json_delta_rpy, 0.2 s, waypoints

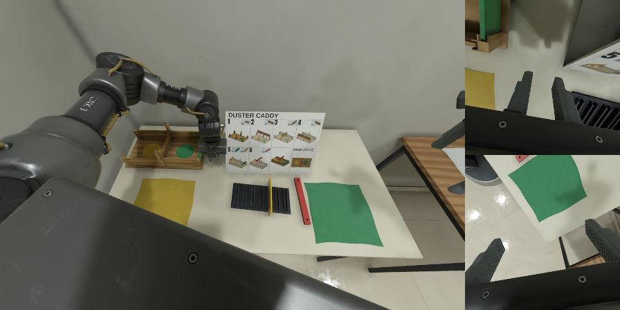R 461 -345 440, 0 0 -100, 100 -1 0, 110. L 495 247 110, 1 0 -100, 29 -96 0, 28. Head 20 55. Camera 118 25 753, 54 20 -82, 34 -94 0

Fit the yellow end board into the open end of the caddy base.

{"right": {"position": {"x": -0.1, "y": 0.2, "z": 0.2}}, "left": {"position": {"x": -22.2, "y": -49.6, "z": 1.9}, "rotation": {"roll": 0.0, "pitch": 0.0, "yaw": -0.5}}}
